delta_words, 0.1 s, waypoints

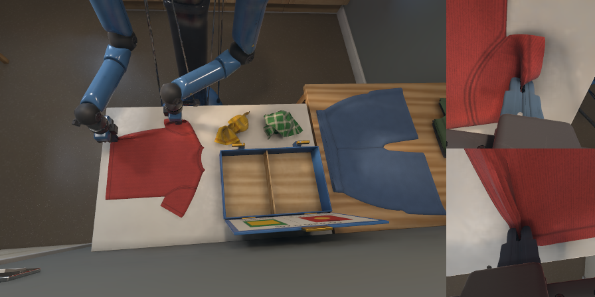R -400 933 344, 0 100 0, 7 0 -100, 4. L -134 932 434, 0 100 0, -6 0 100, 4. Base. Camera 947, 7 95 31, 100 -7 0

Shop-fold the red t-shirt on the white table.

R down 4 tipaway 0 close 2 L down 3 away 1 tipaway 0 close 3 B500500500
